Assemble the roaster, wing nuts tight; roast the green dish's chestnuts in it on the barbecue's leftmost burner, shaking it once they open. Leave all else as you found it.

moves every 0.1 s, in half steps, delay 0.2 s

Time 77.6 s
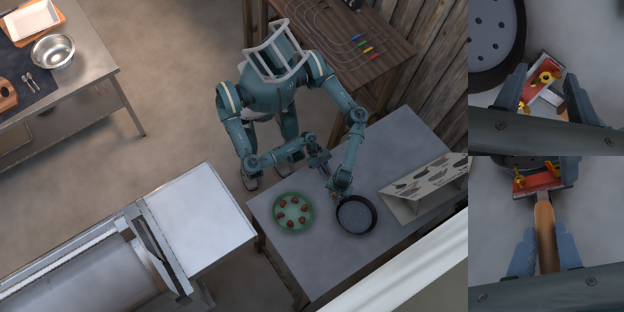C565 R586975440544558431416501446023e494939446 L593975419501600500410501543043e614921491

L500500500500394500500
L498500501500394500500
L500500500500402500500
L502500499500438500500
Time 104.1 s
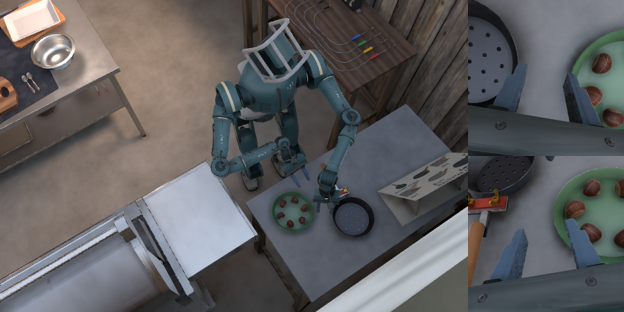C565 R552962427546558432417500444046e461931438 L575965394503591459401509514044e604917486

R382496442 L411524506453482513500
R382496439 L414524519456484513500
R382496439500500500500 L445516515474490509500
R380496441500498500500 L481506505491496505500
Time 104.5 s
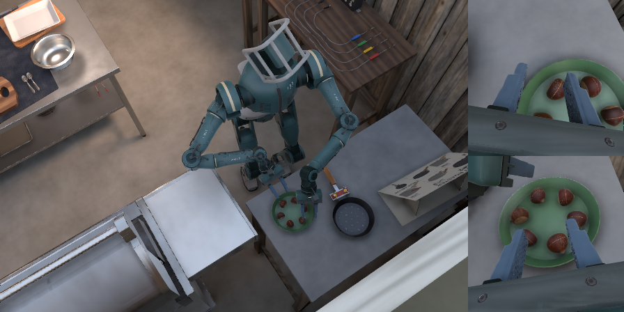C565 R526961414547557433418500443046e429926446 L557969392505573431400504497044e604924486

R380496441 L500500500
R383496441
R383496441
R391496445500498500500
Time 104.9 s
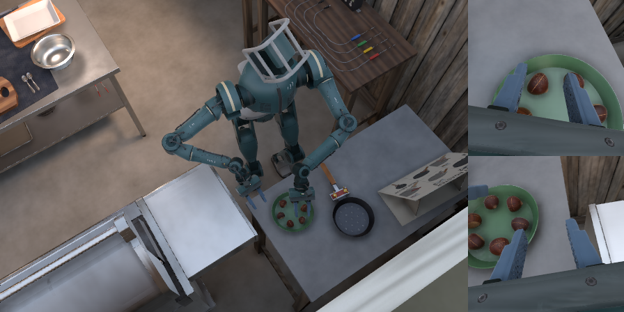C565 R500960401547557433418500442046e407920464 L552970393505567426400500493044e603928486

R432496465
R477498488
R499500498
hold
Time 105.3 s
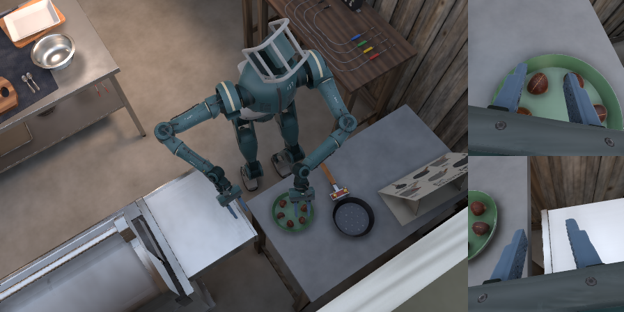C565 R482959392548557434419500442046e399917476 L552970393505567426400500493044e603928486

L500506500500500500495
L502534496
L505562493
L503564495
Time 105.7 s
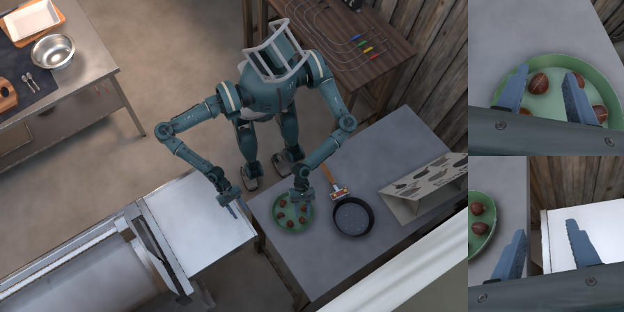C565 R482959392548557434419500442046e399917476 L553971393505567426400500493039e603928486

L500548497
L500526500
L498508501
hold
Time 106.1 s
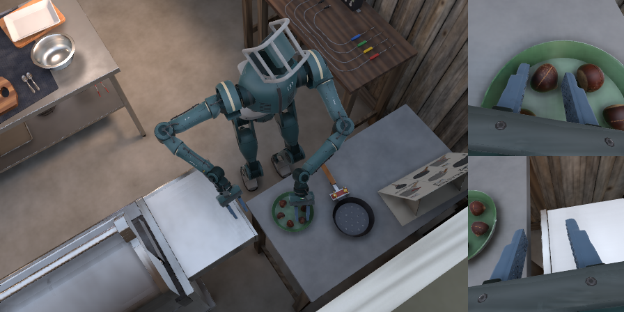C565 R482959392548558434419500442046e399917476 L553983392505567426400500493039e601935487

L500500500498502501461
hold
L500500500500500500500
hold
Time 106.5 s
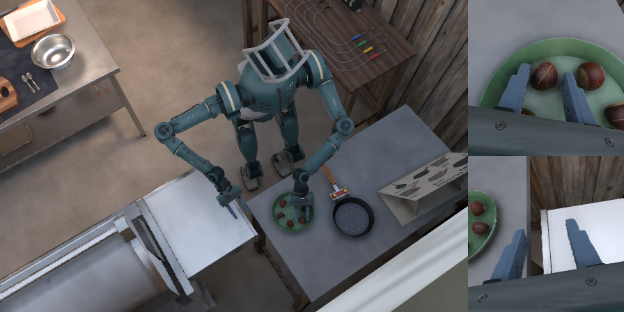C565 R482959392548558434419500442046e399917476 L553984392504567426400500494033e601935487

hold
hold
L503458500
L507420499500498500500e517452496
